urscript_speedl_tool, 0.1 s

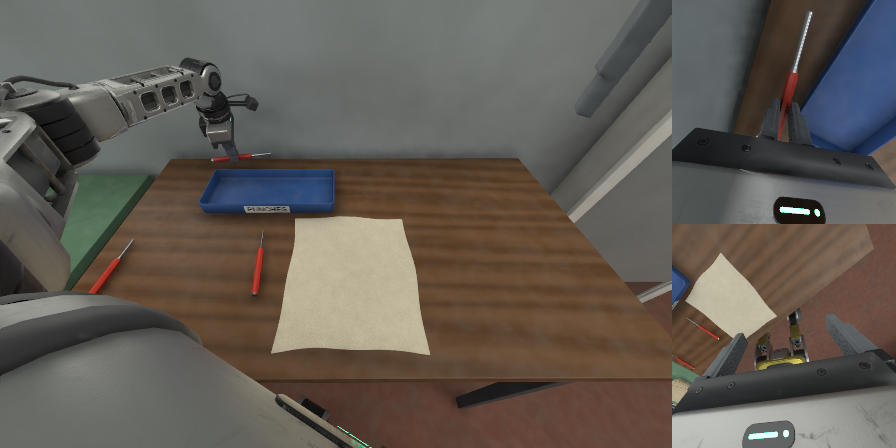R 259 81 179, 0 100 0, 89 0 -45, 110. L -282 385 591, -3 98 18, 21 18 -96, 13. Base. Head 27 49. Camera 1308, 0 75 66, 100 0 0

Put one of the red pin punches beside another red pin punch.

speedl(in_tool([0.000, 0.000, 0.000, 0.00, 0.00, 0.00]), a=5) # right
rq_move(0) # right
speedl(in_tool([-0.124, 0.152, -0.026, -0.07, -0.03, -0.74]), a=5) # left
rq_move(255) # left
set_base([0.000, 0.000, 0.00])
set_head([0.00, 0.00])
